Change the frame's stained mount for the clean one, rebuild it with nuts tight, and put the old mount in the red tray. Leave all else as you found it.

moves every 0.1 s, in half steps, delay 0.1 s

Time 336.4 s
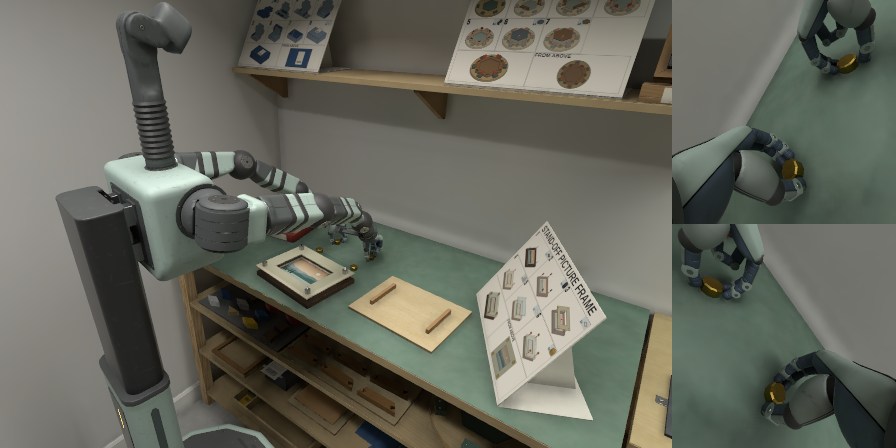C526 R528686569500600500554500584021t513524604i520557605m505557604r492534554e484607492 L498685600500600500413500451023t513478604i520441605m505442605r491466555e423598560

R496496496t501518495i499490498m500491498r500500497 Lt502481494i499510497m500509497
Rt501515496m500492498 Lt501485495i499508498
R496490493t501515495m500492497r500500498 L497490497m500508498r500500498
R496480493500498500500t501512496i499493498m500493497r500500498 L497482497t500490497i499506499m500507498r500500498
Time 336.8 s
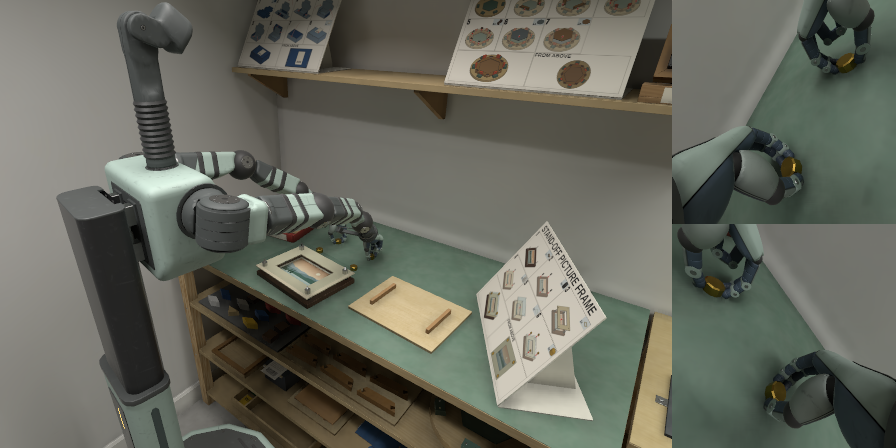C526 R528686569500600500554500584018t513525604i520556605m505556605r492534552e485606491 L498685600500600500413500451018t513474603i520444605m505443604r491466552e423597560

R497460494500490500500t500510497i499495499m500494498r500500498 L497466497t500492498i500505499m500505498r500500498
R496438493501480499500r500500498 L496450496r500500498
R491416486501472499500r500500498e551432466 L494428497500502500500i500504499r500500498
R487410476500464500500t501511497r500500498 L490420493m499505499r500499498
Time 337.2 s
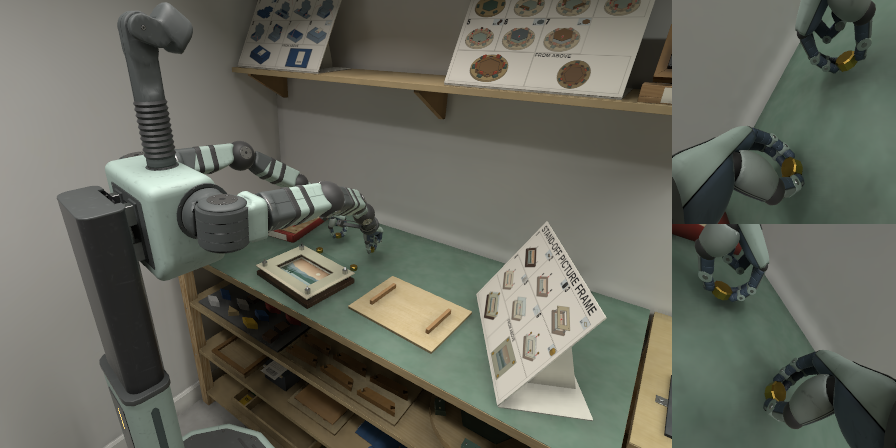C526 R528674569501600500542499591019t513525604i520556605m505556605r492534550e494593486 L498675600500600500413500452019t513475604i520444605m506443604r491466550e422587562

R479434464500452500500t501513496i499493498m500493498r500501498 L472430474500504500500t500490497i499505499m499506499r500499498e472430521
R470466453500442500500t501515496i499492498 L449450455500506500500e461426524
R460488440499436501500t501515495m499492497 L435472444500506500500
R456496431499436501500r500501499 L432488438499506501500t501488497i499506499m500507498r500499499
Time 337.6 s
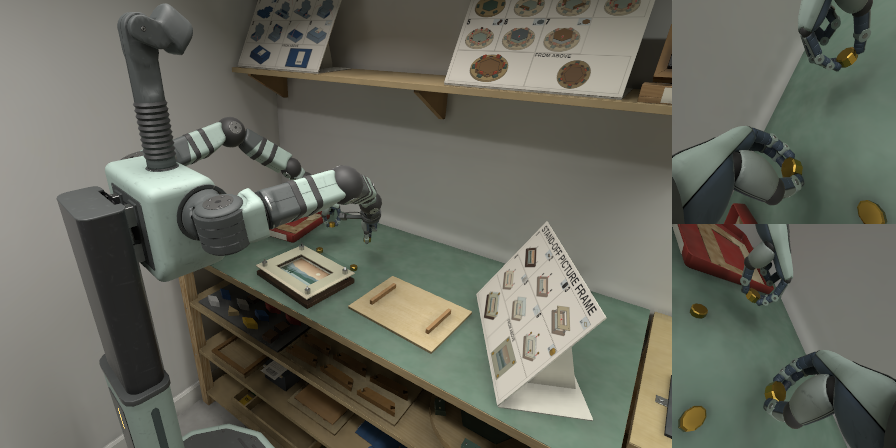C526 R522665559500600500503500600018t513525604i520556605m505556605r492535548e503582475 L489664592501600501411501455019t513475604i520444605m505444605r491465548e414570567

R454500423500436500500t501515495 L432498438499506501500t501487496m500507497
R453500425500436500500 L436498442500506500500t501486496i499507498m500508497r500499499
R454500426500438500500 L442498448t501485496
R456498431499440499500 L449498455499504501500
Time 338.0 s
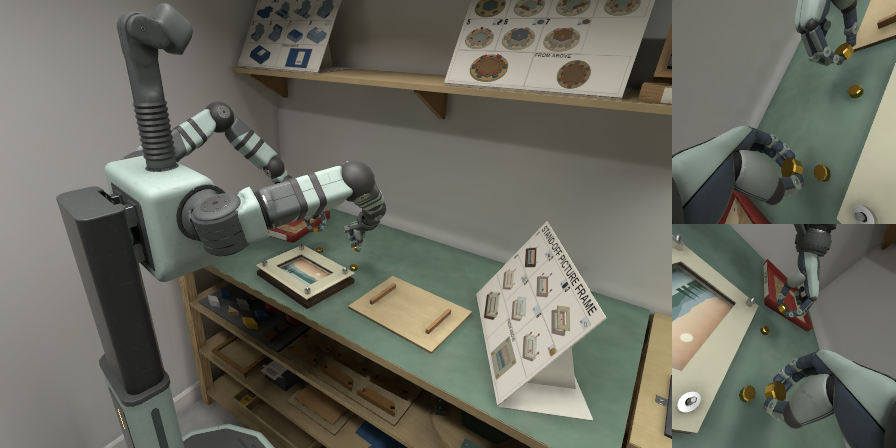C526 R512665544501600501457500590018t513525604i520556605m504556605r492536547e507577465 L476663579501600500409501458018t513475604i520445605m505444605r491464547e407561569

R460498440497448500500 L458498463499504501500t501488497i499505499m500507498
R467500450499456501500 L465498470t500490497i499504499m500506498
R475500460499466501500 L472498477500502500500
R482498472500476500500 L481498482
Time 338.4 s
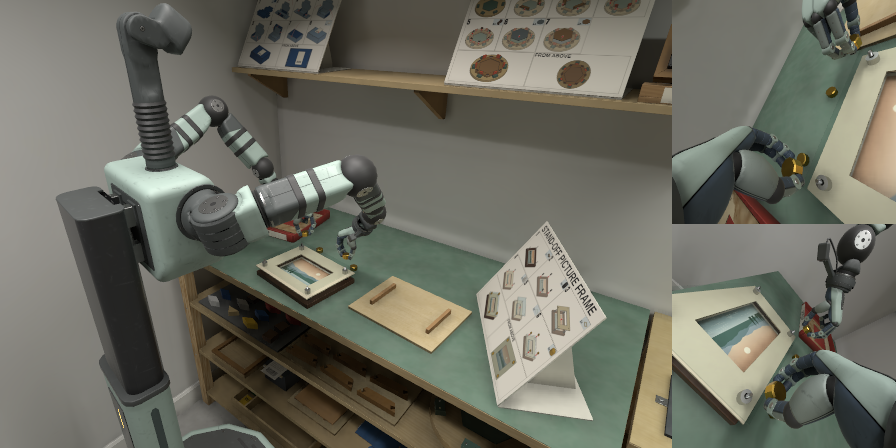C526 R505665533500600500429500571018t513525604i520556605m504556605r492536547e508573462 L469663572500600500408500460019t513475604i519444605m505444605r491464547e404558569

R490500485500488500500 L488498489
R494500495
hold
hold
R499498499
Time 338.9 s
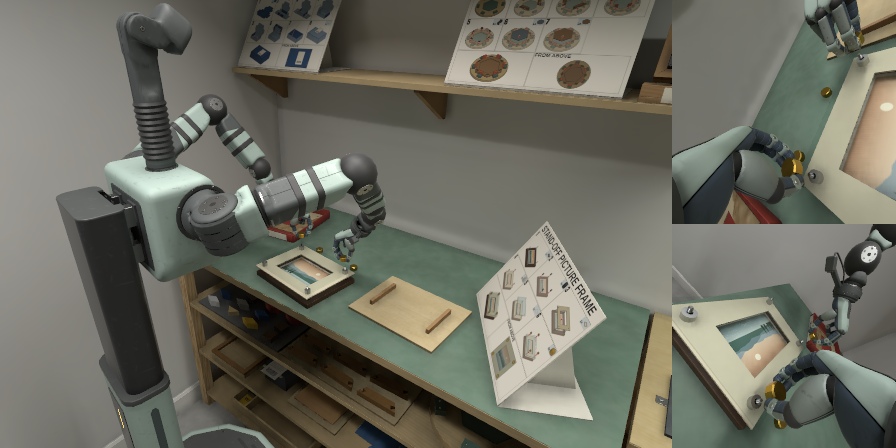C526 R504665531500600500426500567018t513525604i520556605m504556605r492536547e508572462 L467663571500600500408500460019t513475604i519444605m505444605r491464547e404558569

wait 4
R499498501 L500500500
Rt500514496m500491497
hold
hold
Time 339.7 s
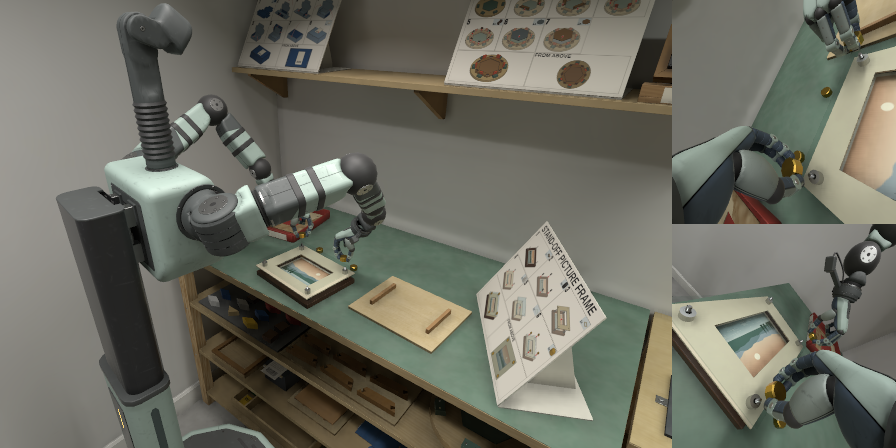C526 R504665531500600500426500567018t513525604i520556605m504555605r492536547e508572463 L468663571500600500408500460019t513475604i519444605m505444605r491464547e404558569

R503508494 L494510495
R505518494 L493522493e506526508
R504520496 L494524495
R500516497 L496518499
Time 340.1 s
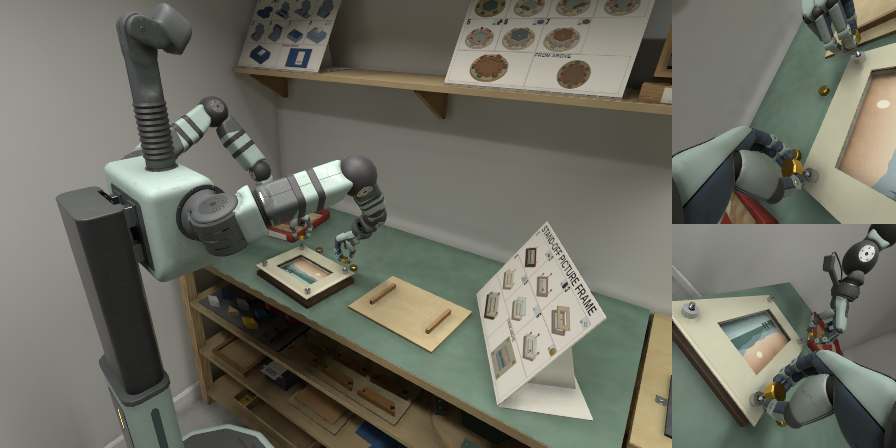C526 R505667531500600500426500567018t513525604i520555605m504555605r492536547e508575463 L467667570500600500408500460019t513475604i519444605m505444605r491464547e404561570

R499510499 L497512497
R497508497 L497508497
R497506497 L499504499
R499504499 L499504499
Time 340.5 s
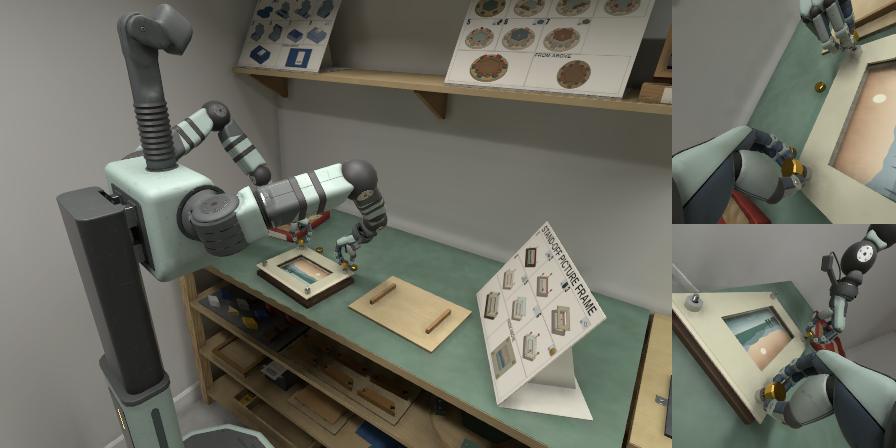C526 R505670530500600500426500567018t513525604i520555605m504555605r492536547e508576463 L467669570500600500408500460019t513475604i519444605m505444605r491464547e405563570

R499504499 L499506499
R499504499
L499502499
Lt500488497i500505499
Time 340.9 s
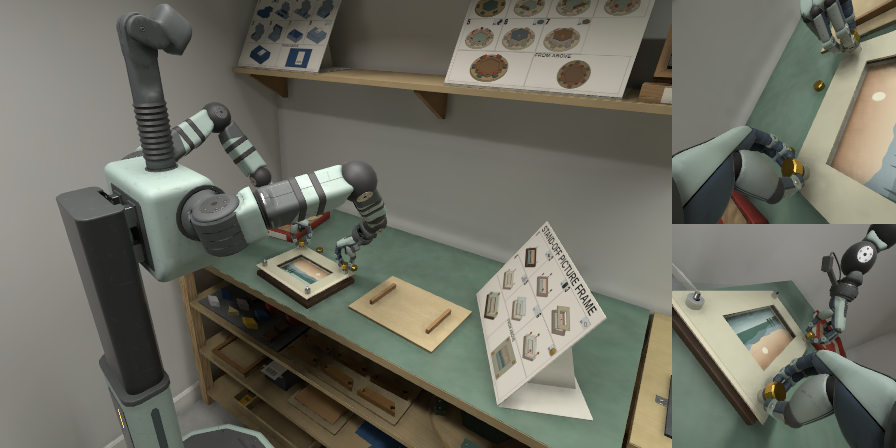C526 R505671531500600500426500567018t513525604i520556605m504555605r492536547e508577464 L467670570500600500408500460019t513475604i519444605m505444605r491464547e406564570

hold
hold
R499500499
R497502500499506499500e504510493 L500500500500508500500
R497502500500542500500e512504473 L500500500499544501500
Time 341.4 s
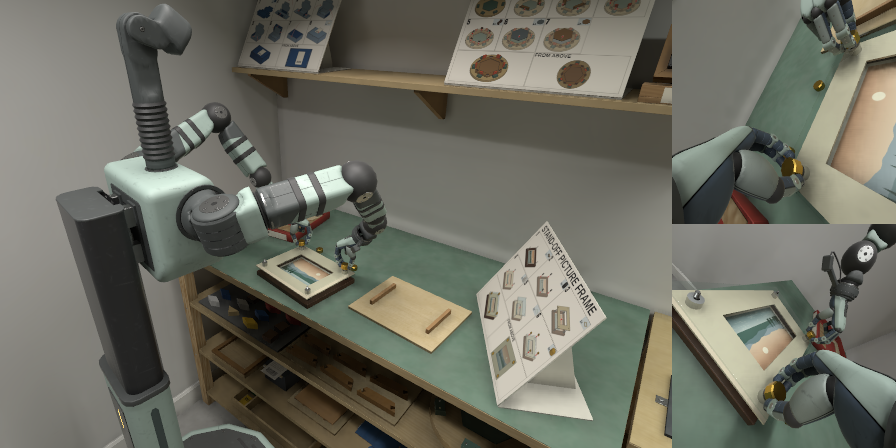C526 R505671531500600500427500568018t513524604i520555605m504555605r492536547e509578463 L467670570500600500407500462018t513475604i520445605m505444605r491464547e405564571

R499502499500580500500t500516495m501493497 L500500500499584501500t500487496i499505499m500507497
R500502500500602500500 L500500500500604500500t500484495i499506499m500508497
R500502500500608500500e512504464 L501500499499610499500t500484494i499506498
R501502499500608500500 L500500497499612499500
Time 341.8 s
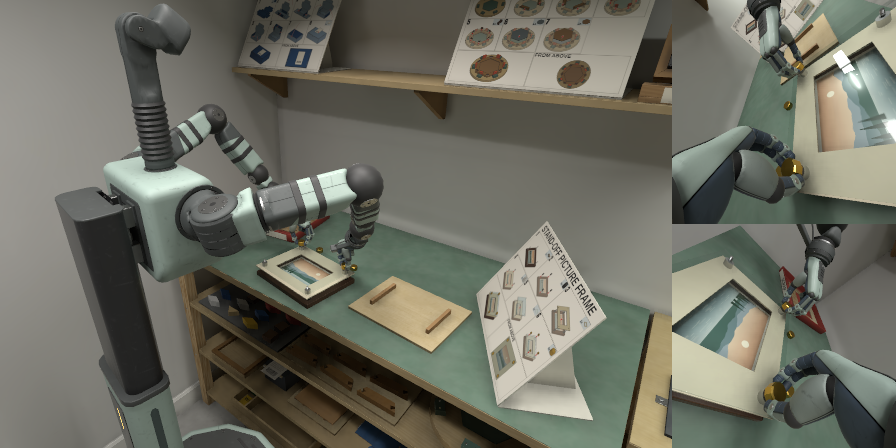C526 R505672531500600500487500599018t512524604i520555605m506555604r492536547e512576453 L467670570500600500405500531018t513475604i520445605m505445604r491464547e403567574

R501502499501608501500 L501500496500610500500
R501502499500604500500 L501500496500606500500
R501502499500598500500e478510567 L500500494499600501500
R501502499500596500500 L501498493499596501500
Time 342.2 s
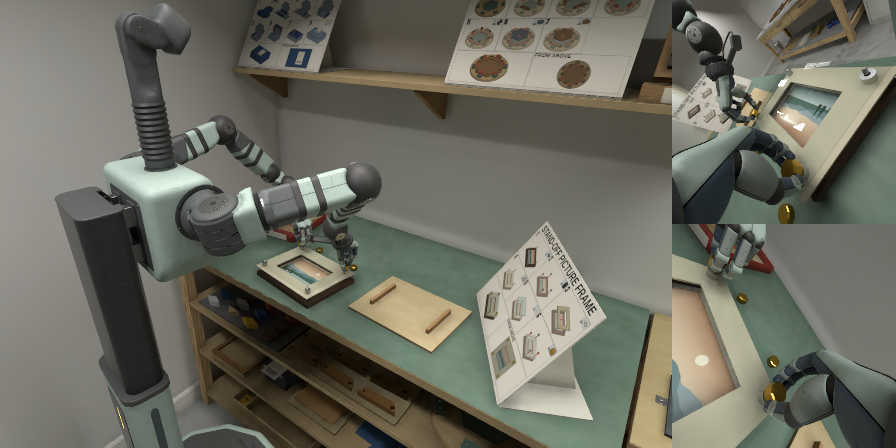C526 R505672531500600500559500581018t512524604i520554605m506555604r492536547e509577461 L467671571500600500455500589018t513476604i520446605m505445604r491464547e411576571

R501502499500596500500 L501498493500596500500
R500502497500598500500 L500498492500598500500
R500504494500604500500t503517494i499495498m499494498e421510610 L501498490500604500500
R500504494499608499500e401496610 L501498490500608503500
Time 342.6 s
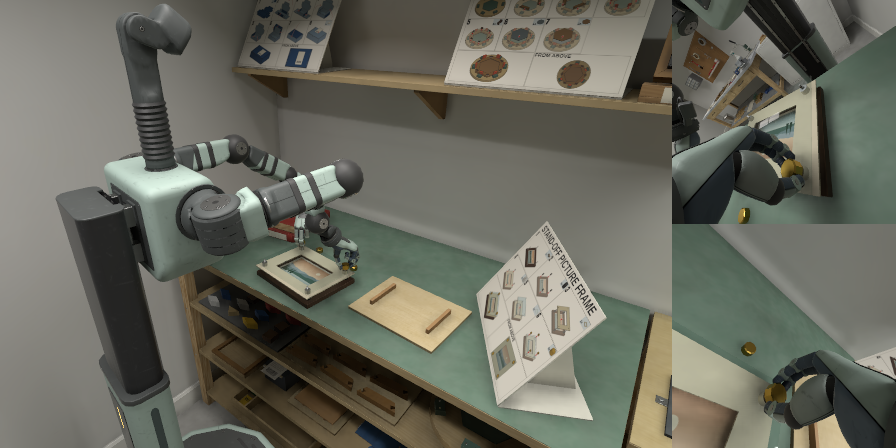C526 R505672531499600500598501522018t511523604i520554605m505554604r492536547e497579482 L467671571501600500528500596018t513476604i520446605m505445604r491464547e421591564

R500502494499610499500e395504599 L500498489501610501500
R500502494499594499500e410510572 L500498489500594500500
R500500494500552500500 L500498489500550503500
L500496489501514501500
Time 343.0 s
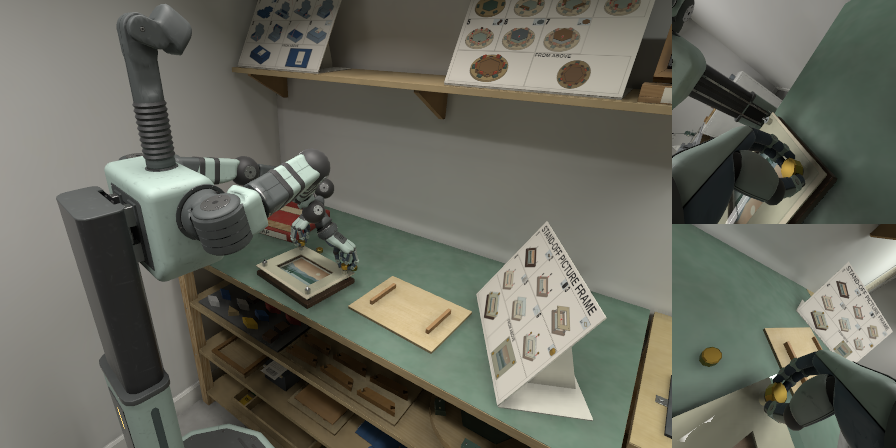C526 R505671531500600500592500461018t511524604i520554604m505555604r492536547e481579496 L467671572500600499579500561018t514476604i520446605m505446604r491464547e427602554

Rt504517495i499495499
hold
Rt503515496i499496499m500495498 Lt498485496i499504499m500506498
R498498496t501506498i500498499m500498499 L498494493t499494498i500502499m500502499
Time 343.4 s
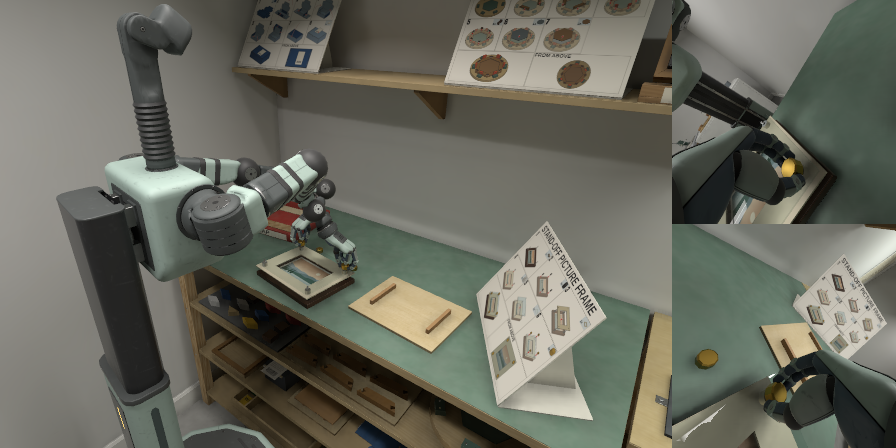C526 R505671531500600500592500460018t512524604i520555605m505555604r492536547e481580496 L467671571500600500580500560018t514476604i520445605m505445604r491464547e427602554

R497494497t499500500i500500499m500501500e487494507 L498492496t500501500i500499500m500499500
Rt499499500i500500499e487494507 L500492497
R497496497501498499500t499499500i499500500 L498492496500496500500t500501500
R497496497500462500500i500501501m500501500 L496494496500462500500t500501500i499500500m500500499
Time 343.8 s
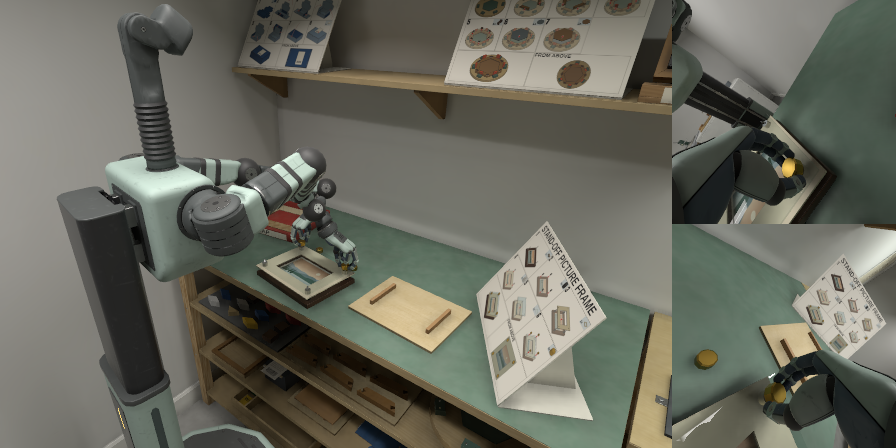C526 R505671531500600500592500460022t512522604i520556604m505556604r492536547e479578497 L468670572500600500579500561022t514477604i520442605m505443605r491464547e427602554

R499496499500418500500t500498500i500502501m500502500 L494496497501416499500t500503500i500499500m500499500
R499498499500394500500t500493500i500506500m500506500r500499502 L494498497501392499500t500507500i500495500m500494500r500501502
R497498497500388500500t501493500i500506500m500506501r500499504 L496498496500388500500t499507500i500493500m500493500r500501504
R497498497500392500500t501495500i500504500r500499504 L497498497500392500500i500495500r500502505
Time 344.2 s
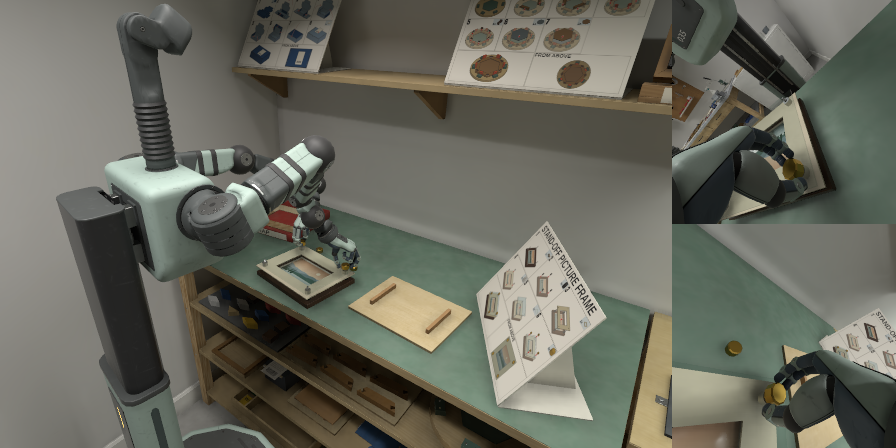C526 R504671531500600499595500530032t512517604i520562605m505561604r492535549e488567488 L467670571500600500521500598032t514483604i520438605m505438605r491465549e420590564

R500498497501398499500r500499505 L497498497500396500500i500498500m500498500r500501505
R501498496503400500500m501501500r500499505 L497498497500400500500r500501504e450434533
R500498497501402501500i500501500 L499498499500402500500r500500503
R501496499500400500500 L499498499501400499500
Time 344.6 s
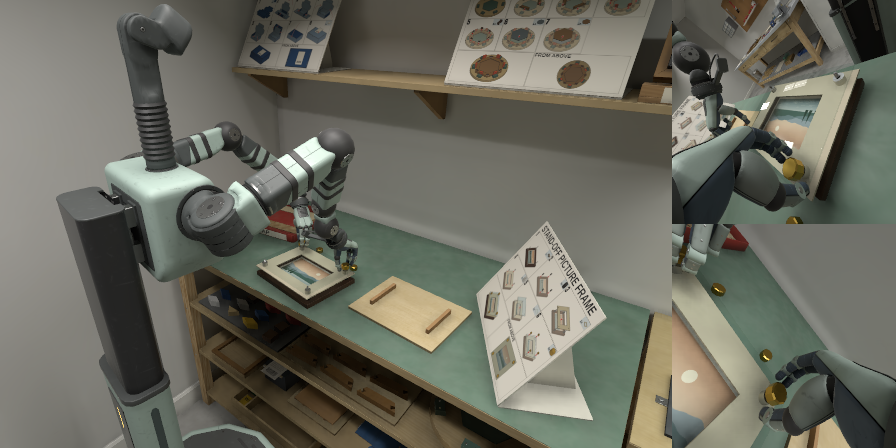C526 R504671530500600499550501587036t512515604i520563605m505564605r492534555e498562473 L467670571499600500448500585037t513485604i520436605m505436605r491466554e410575571

R501496501500392500500 L497498500501394499500r500500501
R500498500501386501500 L497498500501390499500
R500500500501386501500e518538495 L497500500501390499500
R501500499500388500500 L499498499501390499500
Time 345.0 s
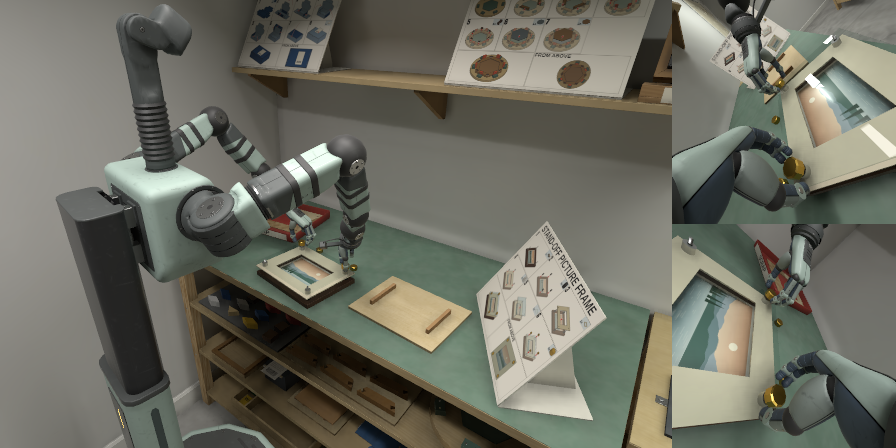C526 R504671531501600500471500596036t512515604i520564605m506564605r492534555e503566468 L467670571499600499402499521037t513485604i520436605m505436605r491466555e402565573

R501500496500390500500 L500498500501392499500
R500500497500394500500 L500498500501396499500
R499498499500400500500 L500498500503400500500
R497498497499402499500 L500498497503400500500
